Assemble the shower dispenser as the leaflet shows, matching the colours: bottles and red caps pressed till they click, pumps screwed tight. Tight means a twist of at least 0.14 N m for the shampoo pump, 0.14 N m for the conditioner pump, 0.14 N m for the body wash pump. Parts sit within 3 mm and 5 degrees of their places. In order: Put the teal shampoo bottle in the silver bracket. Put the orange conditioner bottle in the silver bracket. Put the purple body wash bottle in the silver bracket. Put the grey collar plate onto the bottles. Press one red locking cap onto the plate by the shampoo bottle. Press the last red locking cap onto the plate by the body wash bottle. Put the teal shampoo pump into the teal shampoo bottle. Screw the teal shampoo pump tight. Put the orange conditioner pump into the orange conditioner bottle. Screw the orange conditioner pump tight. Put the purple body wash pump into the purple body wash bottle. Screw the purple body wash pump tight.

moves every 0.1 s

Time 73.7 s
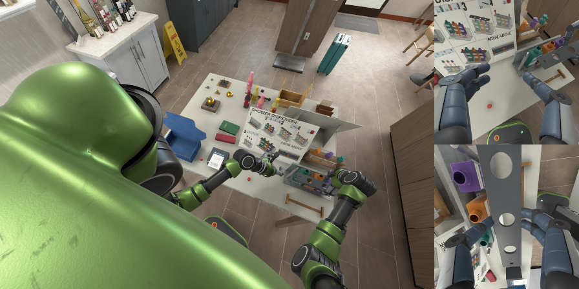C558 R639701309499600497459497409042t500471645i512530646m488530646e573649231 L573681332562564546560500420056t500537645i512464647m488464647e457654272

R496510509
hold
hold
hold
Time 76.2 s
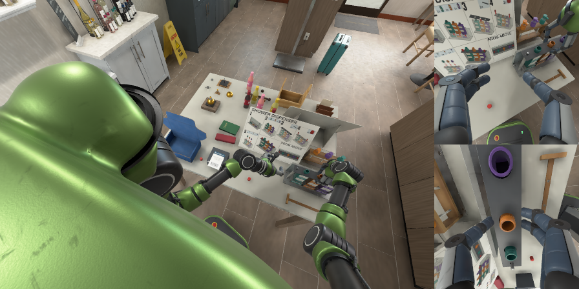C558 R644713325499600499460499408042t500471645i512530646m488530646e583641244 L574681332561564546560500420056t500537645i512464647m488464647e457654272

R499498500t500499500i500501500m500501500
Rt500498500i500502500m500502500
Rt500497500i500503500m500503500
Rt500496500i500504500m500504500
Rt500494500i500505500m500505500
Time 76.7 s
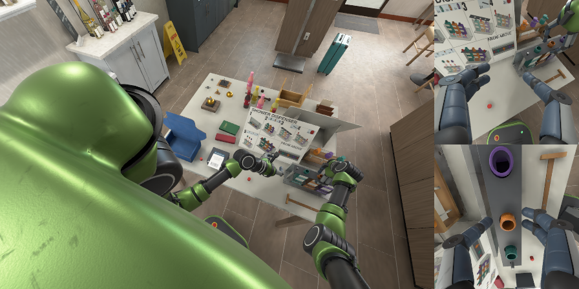C558 R644712325499600499460499408051t500467645i512534646m488534646e582641244 L573681332561564546560500420056t500537645i512464647m488464647e457654272

Rt500495501i500503500m500503500
Ri500502500
hold
R499497499 L499500499500500501500t500496500i500504500m500504500
R499489499 L497505500498499503500t500495500i500505500m500505500
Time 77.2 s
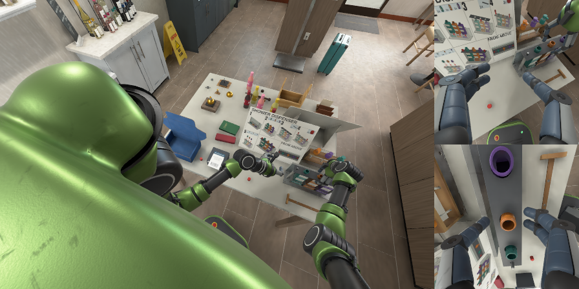C558 R644712325499600499460499408057t500462646i512537646m488536646e582641244 L573681332561564546560500420055t500536645i512465647m488464647e457654272

R500478497 L494511501495498505500t500495500i500505500m500505500
R502467491500498497500 L490519502491496509500t500499500i500501500m500501500
R505461482499497494500 L488526503488495512500t500493499i500506499m500506499
R510464466499494490500 L486531504486495514500t500498500i500503500m500503500
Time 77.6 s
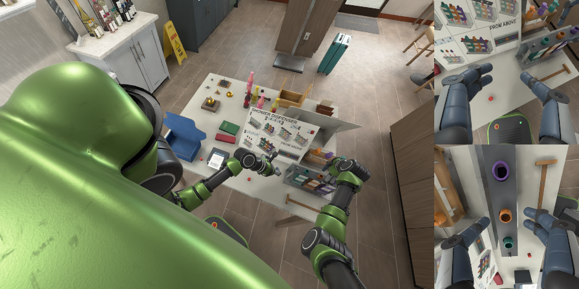C559 R645703322502600499462500408057t500462646i512537646m488536646e580643241 L571688333553574542563498423046t500531645i512469647m488469646e459655273

R514470453498491486500 L486533504485494515500t500492498i500506499m500506499
R517477443498489483500 L485534504485494516500t500501500i500500501m500500501
R519480439497489482500 L485534504485494517500i500499500m500499500
R520481438497489481500 L485535505484494517500
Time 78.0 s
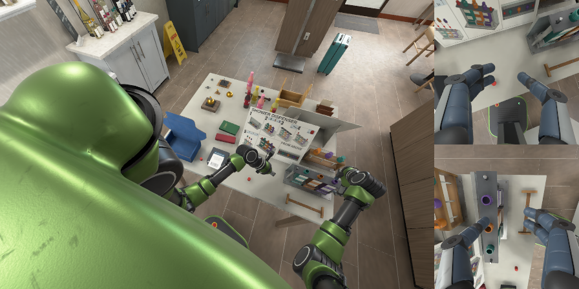C558 R651693305521598499473504404057t500462646i512537646m488536646e573649229 L565700334535589530569497428039t500528645i512472647m488472647e465655277

R520481438497488481500 L485535506484494516500t500502501i500499500m500499500
R519482438498488481500 L485535506484494516500
R519482438498488481500 L485535505485494516500
R519482438498489481500 L485534505486494515500
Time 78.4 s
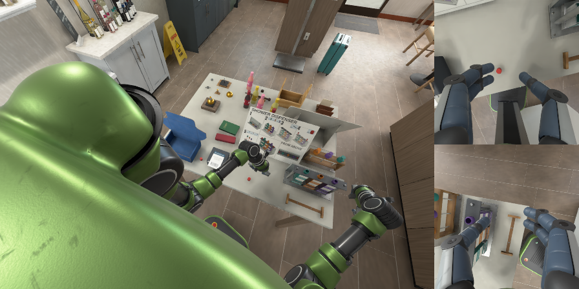C558 R659687283543590501488506401057t500462646i512537646m488536646e564654216 L560713336515598514575498433042t500530646i512471647m488471646e473655284

R520481438497489481500 L486532503487495514500
R520481438497489481500 L488531500490496510500
R520481439497489480500 L490529496493497507500
R519482440498489481500 L492527493
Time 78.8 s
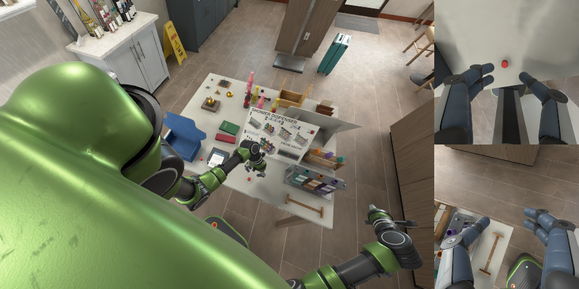C558 R666680262562578506504504400057t500462646i512537646m488536646e554655208 L555725336501600501578500438042t500530646i512471647m488471646e478654289

R517483444498490482500 L493523493
R514486454498492486500 L495515495
R510490467499494489500 L497507497
R506494482499497494500
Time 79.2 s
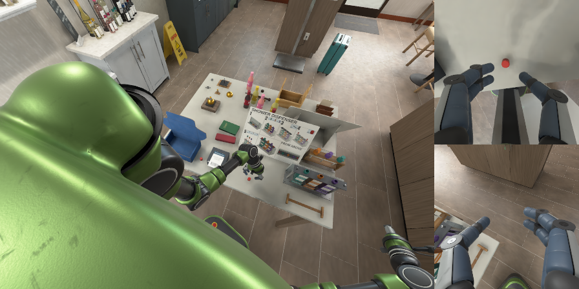C558 R672675245574566512515501401057t500462646i512537646m488536646e550655206 L554731335500600500579500438042t500530646i512471647m488471646e478654289

hold
hold
hold
hold
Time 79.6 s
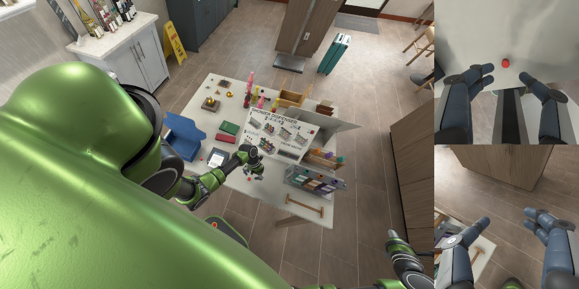C558 R673674243576564512516500401057t500462646i512537646m488536646e550655206 L554731334500600500579500438042t500530646i512471647m488471646e478654289

L499509499t500495500i500505500m500505500
L498519498
L498528498t500495500i500505500m500505500
L498530499t500497499
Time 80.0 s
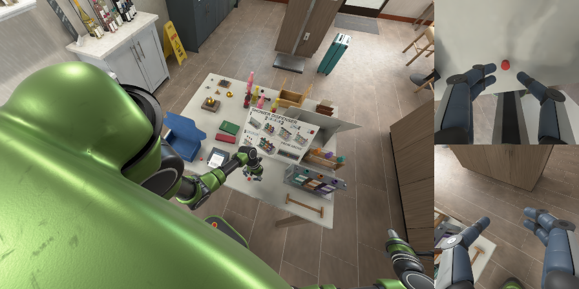C558 R673674243576564512516500401057t500462646i512537646m488536646e550655206 L553737334500600500579500438034t500526646i512475647m488475646e479654290

L499528500t500490497i500507498m500507498
L499524500t500497499i500502499m500502499
L499515499t500493499i500506499m500505499
Lt500504502i500498501m500498501
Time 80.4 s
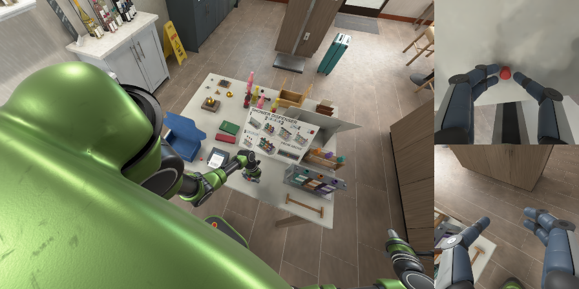C558 R673674243576564512516500401057t500462646i512537646m488536646e550655206 L553746334500600500579500438024t500520644i512479645m488479645e482653292

hold
hold
Lt500496501i500507501m500507501
Lt500494500i500505501m500505501
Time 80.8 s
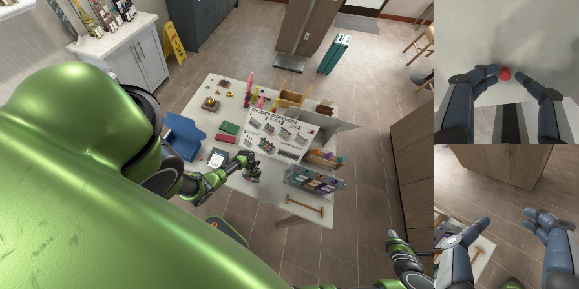C558 R673674243576564512516500401057t500462646i512537646m488536646e550655206 L553746334500600500579500438027t500523646i512479647m488478646e482653292

Lt500490497i500506498m500506498
Lt500496500i500503500m500503500
Lt500495500i500505500m500505500
Lt500502501i500503501m500503501
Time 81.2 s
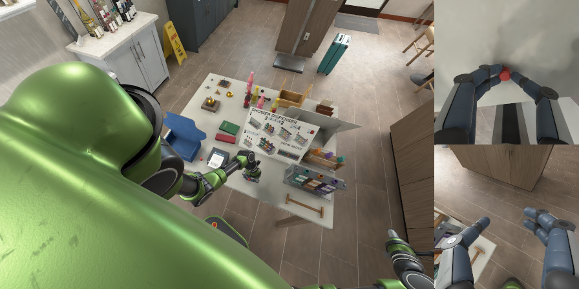C558 R673674243576564512516500401057t500462646i512537646m488536646e550655206 L553746334500600500579500438014t500515645i512484647m488484647e482653292

Lt500499500
Lt500487494i500509496m500510496
Lt500476487i500516492m500516492
Lt500475486i500518491m500518491
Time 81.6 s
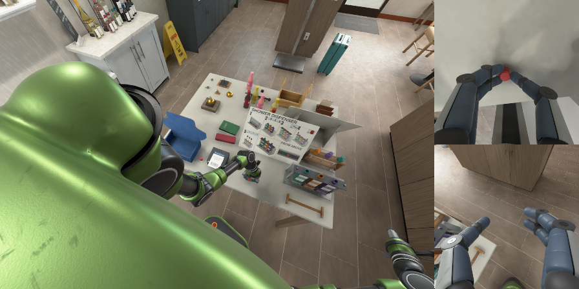C558 R673674243576564512516500401057t500462646i512537646m488536646e550655206 L553746334500600500579500438009t500513644i512487646m488486646e482653292

Lt500478489i500517492
Lt500479489i500519491m500520491
Lt500477488i500521490m500522490
hold
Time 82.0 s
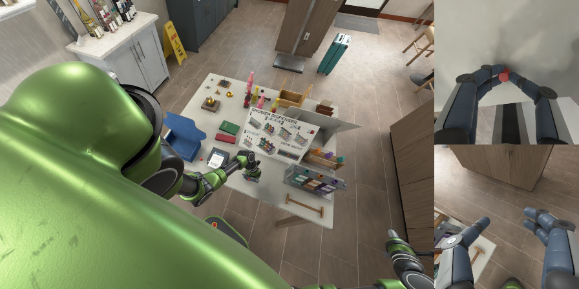C558 R673674243576564512516500401057t500462646i512537646m488536646e550655206 L553746334500600500579500438007t500511643i512487646m488487646e482653292

hold
L499491500
L500480500
L502464500t500478489
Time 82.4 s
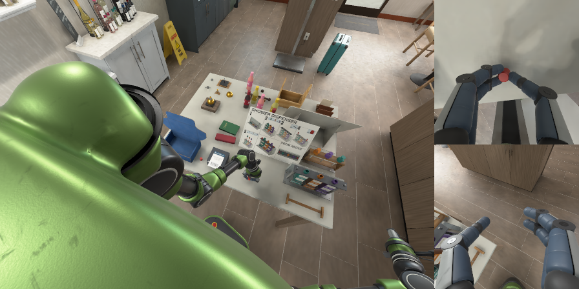C558 R673674243576564512516500401057t500462646i512537646m488536646e550655206 L553742334500600500579500438007t500511643i512487646m488487646e481653291

L506453500501499500500
L517449501501496500500
L530451502501493501500
L542457504501490502500
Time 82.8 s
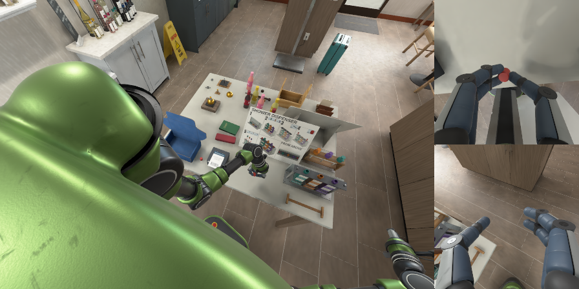C558 R673674243576564512516500401057t500462646i512537646m488536646e550655206 L561725335499600501582501442007t500511643i512487646m488487646e480654290

L550462504502488502500t500479490m500521490
L552465505502488502500
L553466504502488502500
L553465504502487502500
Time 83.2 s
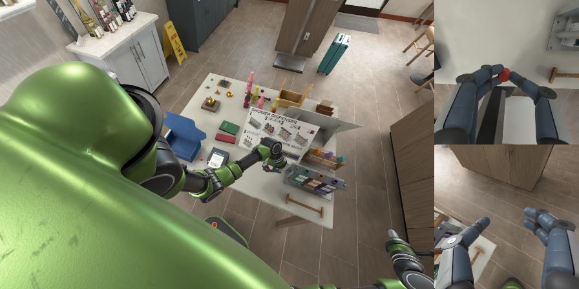C558 R673674243576564512516500401057t500462646i512537646m488536646e550655206 L579713336496600503589505455007t500511643i512487646m488487646e491650295

L553465504503487502500t500480490i500520491m500520491
L552465505503487502500
L552466505503488502500
L553465505502488502500t500481491i500519491m500519491
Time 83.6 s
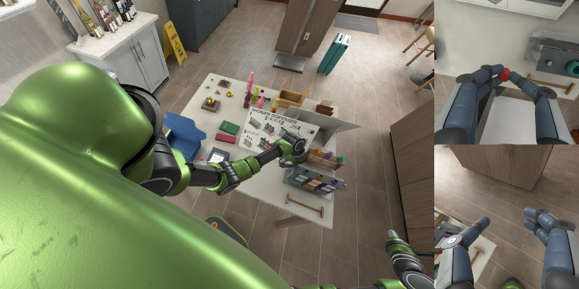C558 R673674243576564512516500401057t500462646i512537646m488536646e550655206 L598701338492600506595509470007t500511643i512487646m488487646e506644300

L552466505502488501500
L547469504502489501500
L539476502502490501500
L526490499502493501500
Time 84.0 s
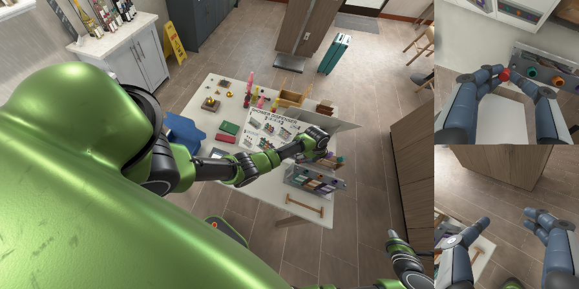C558 R673674243575564512516500401057t500462646i512537646m488536646e549655206 L614691340489599506598512483007t500511643i512487646m488487646e522633303

L515504495501495500500
L505514493
L500516493
L498512495
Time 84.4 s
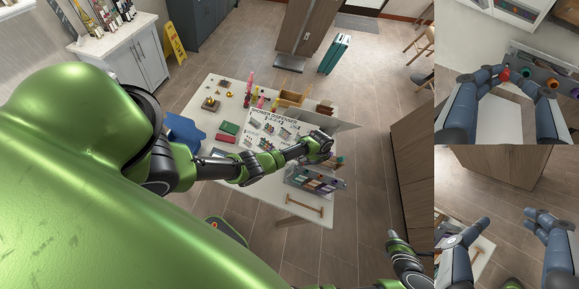C558 R673674243576564512516500401057t500462646i512537646m488536646e549655206 L617696337489599507598512486007t500511643i512487646m488487646e526630303

hold
L498501499
hold
Lt500482492
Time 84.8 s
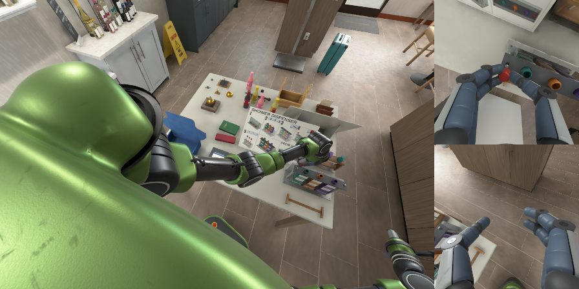C558 R673674243575564512516500401057t500462646i512537646m488536646e549655206 L616697337489599507598512486007t500511643i512487646m488487646e525630303

hold
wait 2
L498499500
hold
hold
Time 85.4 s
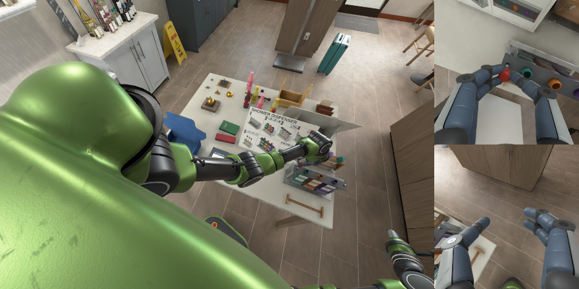C558 R673674243575564512516500401057t500462646i512537646m488536646e549655206 L616697337489599507598512486008t500512644i512487646m488487646e525630303

L497508500501500499500
L497517499502500498500i500518492
L496522498502500498500t500482492
L497520499502500498500
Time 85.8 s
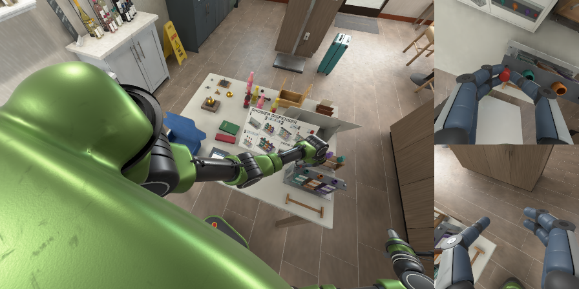C558 R673674243575564512516500401057t500462646i512537646m488536646e549655206 L616702337491599508598511486008t500512644i512487646m488487646e525631302

L498518499
L498516500t500478489i500520490m500521490
L498514500t500473485i500524487m500524487
L498513500i500525487m500525487
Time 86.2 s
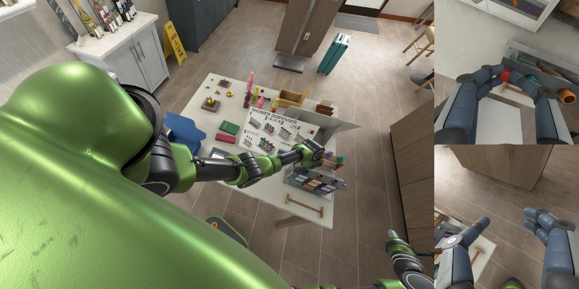C558 R673674243575564512516500401057t500462646i512537646m488536646e549655206 L616708337491599509599510486007t500512644i512488645m488488645e525631302

L498512500t500473484
L498511500
hold
L497509500
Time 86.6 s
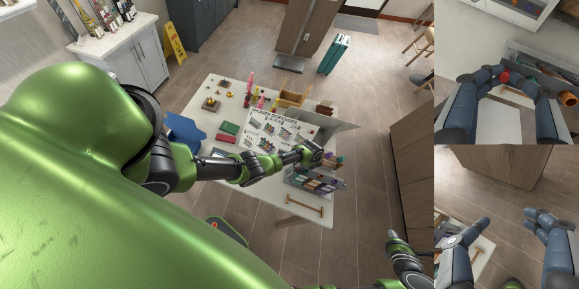C558 R673674244576564512516500401057t500462646i512537646m488536646e550655207 L617710338492599510599510486006t500511643i512488645m488487645e528629304

hold
Lt500472483i500524489m500524489
hold
L497508500
L497503500
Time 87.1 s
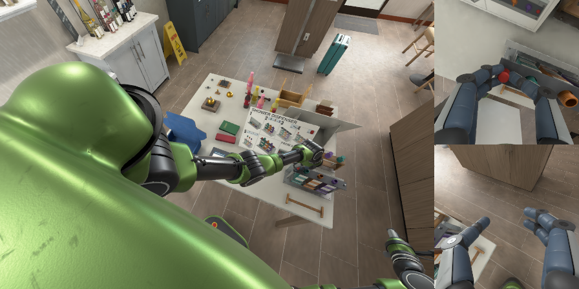C558 R673674244576564512516500401057t500462646i512537646m488536646e550655207 L617710338491599509599510487006t500510643i512487646m488487645e528629304

L497499500t500479489i500519492m500519492
L497498500t500492497i500507498m500507498
Lt500501500i500499500m500499500
Lt500502500i500498500m500498500
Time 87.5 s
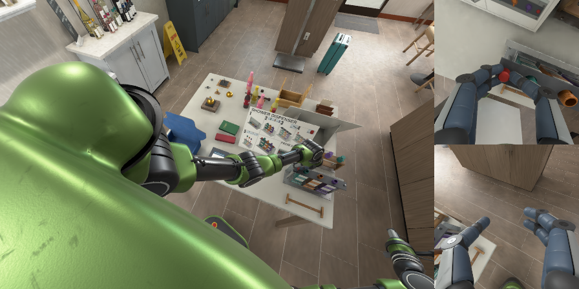C558 R673674243575565512516500401057t500462646i512537646m488536646e549655206 L616709337491599509599510486010t500512644i512486646m488485646e526630303

L497499500t500503500i500497500m500497500
Lt500503500i500496500m500496500
Lt500507501i500494500m500494500
Lt500508501i500494500
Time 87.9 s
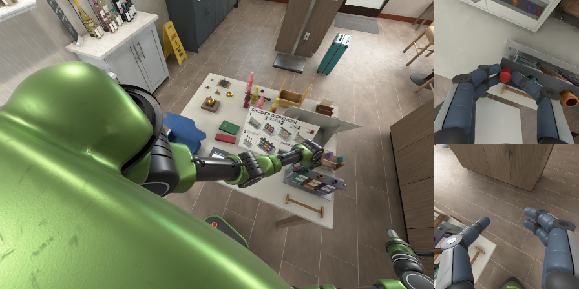C558 R673674243575564512516500401057t500462646i512537646m488536646e549655206 L616709337491599509599510486019t500517644i512481646m488481646e526630303

Lt500508501i500496500
Lt500507502m500499501
L498498499t500506502
L498489499
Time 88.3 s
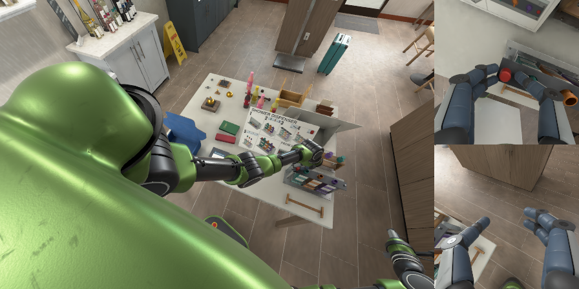C558 R673674243576564512516500401057t500462646i512537646m488536646e549655206 L616709337491599509599510486028t500524645i512478646m488479647e526630303

L496479499t500510501i500495500m500495500
L488468498503501499500i500493500m500492500
L475464495506502497500t500504500m500493500
L458468492510503495500
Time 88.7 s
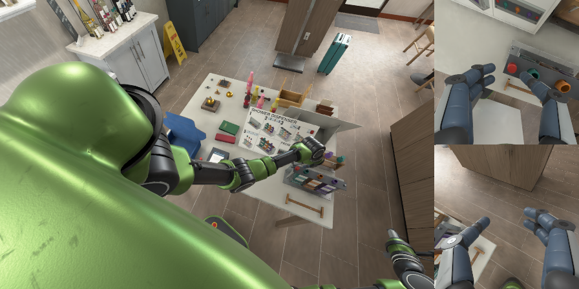C558 R672674243575565512516500401057t500462646i512537646m488536646e549655206 L611698336494599514599508485042t500531646i512472646m488472647e518636299

L443475489513503494500
L434481488515503494500
L431484488516503494500
L430487491515501494500
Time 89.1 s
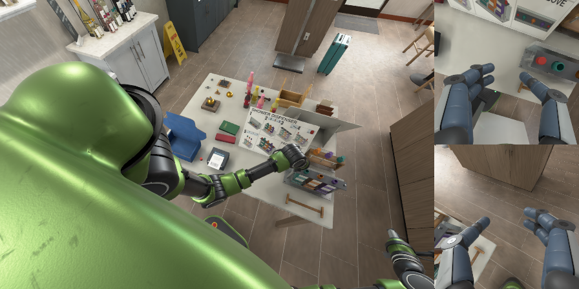C558 R673674243576564512516500401057t500462646i512537646m488536646e550655206 L590691333503595531598503482043t500531646i512472646m488471647e495650289

L430491496513498494500
L430497502509494495500
L431503507505490495500
L432509513501485496500
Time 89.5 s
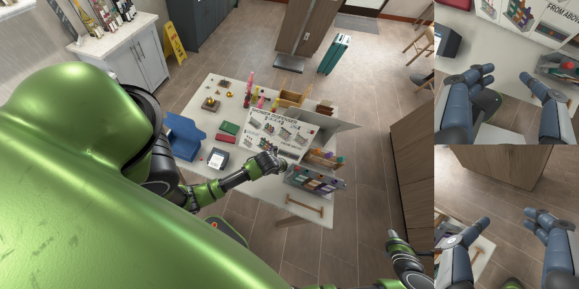C558 R673674243576564512516500401057t500462646i512537646m488536646e550655206 L566690334507591540599497490043t500531646i512472646m488471647e470655280

L435513518498482496500
L438516521496480497500
L440519523494479497500
L442519524493478497500
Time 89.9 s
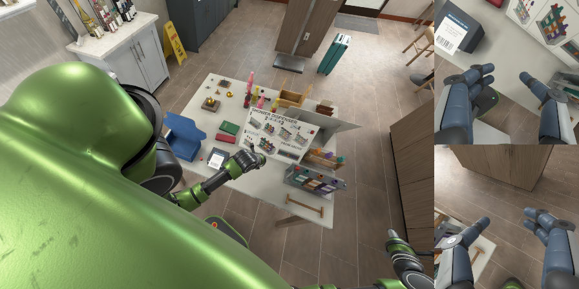C558 R673674244576564512516500401057t500462646i512537646m488536646e550655206 L545696342501593536599493515043t500531646i512472646m488471647e456654272

L442520524493477496500
L442520524493477496500
L441520524493478497500
L441519524493478497500
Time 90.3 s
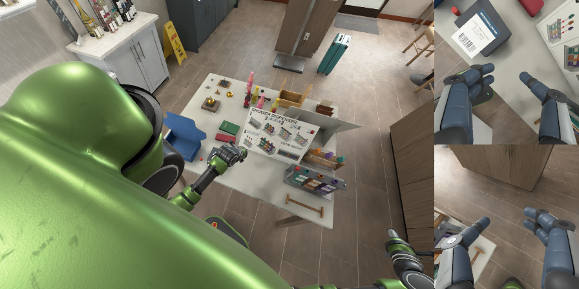C558 R673674244576564512516500401057t500462646i512537646m488536646e550655206 L524703350498596526591491541043t500531646i512472646m488471647e453653264

L442520524493478497500
L442520524493478497500
L442520525493478497500
L441519525493478497500
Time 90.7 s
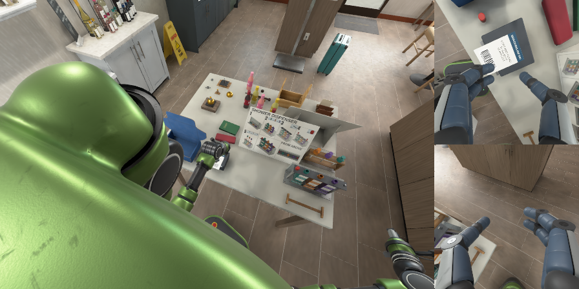C558 R673674244576564512516500401057t500462646i512537646m488536646e550655206 L504711359496599516576492565043t500531646i512472646m488471647e458653259

L441519525493478497500
L441519525493478497500
L442520524493478497500
L444519524493479497500
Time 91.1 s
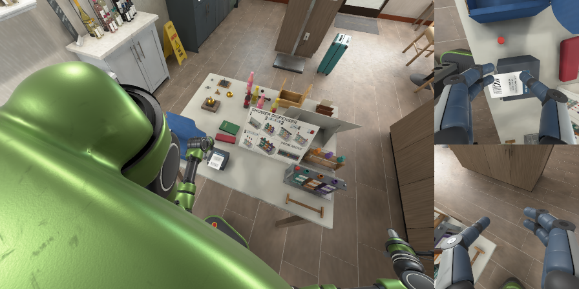C558 R673674244576564512516500401057t500462646i512537646m488536646e550655206 L484718367498600506556496583043t500531646i512472646m488471647e465654263

L449519522494481497500
L462522516495485498500
L478525509497490499500
L493526503
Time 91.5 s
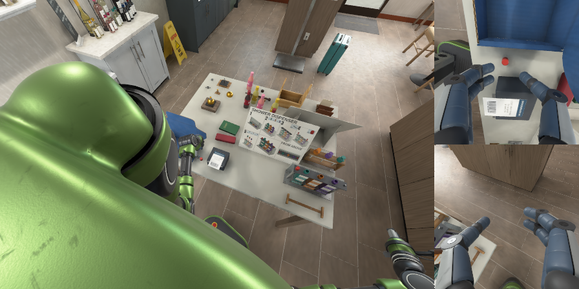C558 R673674243576564512516500401057t500462646i512537646m488536646e550655206 L472726372501600500541500591043t500531646i512472646m488471647e467655270

L502523499500498501500
L504515498500499501500
hold
hold
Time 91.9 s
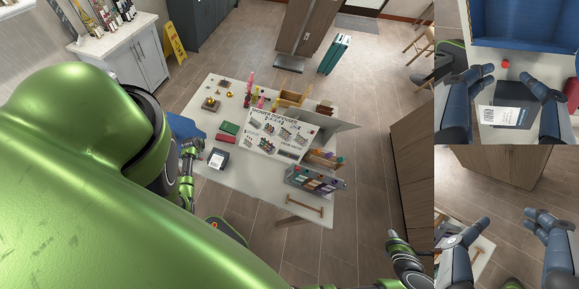C558 R673674243576564512516500401057t500462646i512537646m488536646e550655206 L473731372500600500539500592043t500531646i512472646m488471647e467655272

hold
R499499499
hold
hold
L500500499
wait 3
L501509499t500495500i500504501m500505500
L502520499t500494500
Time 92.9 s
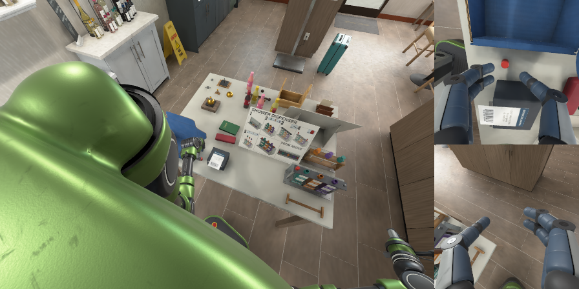C558 R673674243576564512516500401057t500462646i512537646m488536646e550655206 L474732372500600500539500592041t500530646i512472646m488472647e467655272

L502528499t500494499i500505500m500505500
L501531499t500495499m500503499
L501529498t500490497i500507498m500507498
L500525498t500499500i500501500m500501500
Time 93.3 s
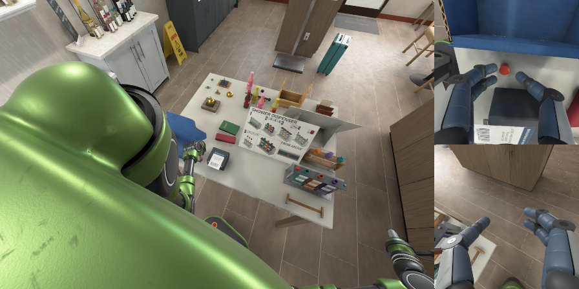C558 R673674243576564512516500401057t500462646i512537646m488536646e550655206 L474742372500600500539500592028t500522645i512477646m488478646e467655275

L500515499
hold
hold
Lt500501500
Lt500496500i500504500m500504500
